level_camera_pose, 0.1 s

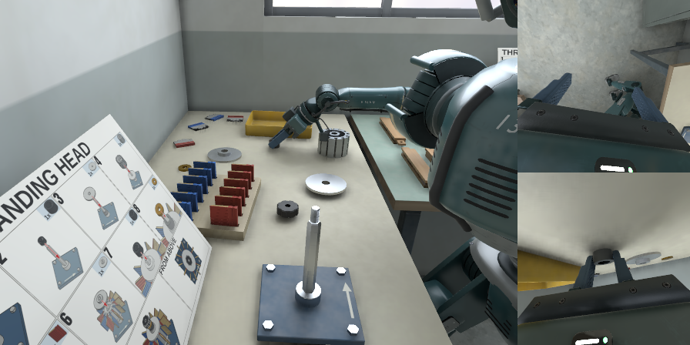R 51 428 1052, -68 71 18, -26 0 -97, 33. L 488 274 -75, 1 100 0, -90 1 43, 110. Base. Camera 449, 0 45 89, 100 0 0
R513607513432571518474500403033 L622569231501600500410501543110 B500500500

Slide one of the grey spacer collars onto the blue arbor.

R510603507431571512483500402019
